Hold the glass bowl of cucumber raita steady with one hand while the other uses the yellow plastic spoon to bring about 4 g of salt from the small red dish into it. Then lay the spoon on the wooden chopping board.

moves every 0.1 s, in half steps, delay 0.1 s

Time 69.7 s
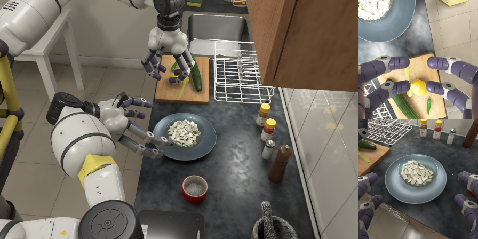C545 R480714453576556533540500408182t529396735i529604735m471604735r471397735e470656321 L491708522498600499405498532033t529529710i529470710m471470711r471530710e397627592

done
